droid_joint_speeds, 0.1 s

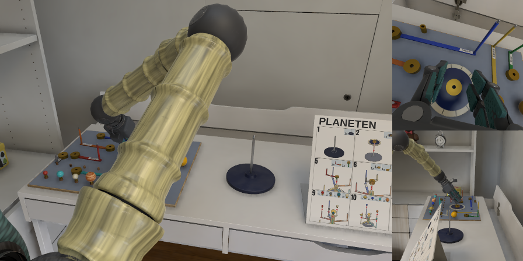R joints 125 21 43 106 -110 -52 102, 847 -77 74, 61 -11 -79, -18 -98 0, 49. Torso joints 476. Camera -195 -419 669, 88 10 -46, 11 -99 0

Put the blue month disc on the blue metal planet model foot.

[-0.10, -0.04, -0.05, -0.01, -0.14, 0.03, 0.13, 0.56, 0.001]
